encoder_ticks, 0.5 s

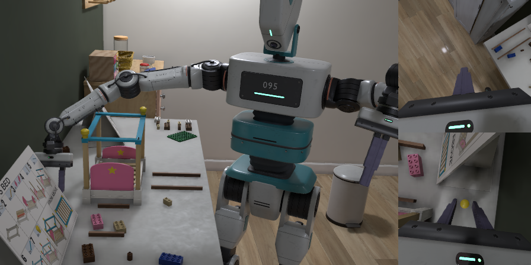R joints 73 66 -112 38 -42 54 -72, 481 -636 28, 30 16 -94, 46 -89 0, 48. L joints 131 71 -113 107 103 -81 -140, 477 336 344, 32 -14 -94, 6 -98 17, 0. Torso joints 386. Base. Camera 1508 330 772, -87 -36 -33, -40 91 6
2884,2795,773,2482,1575,2667,1231,48,3535,2853,763,3269,3219,1122,459,0,386,0,0,2048

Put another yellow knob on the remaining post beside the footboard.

2868,2782,778,2463,1586,2665,1222,48,3535,2853,763,3269,3219,1122,459,0,386,0,0,2048
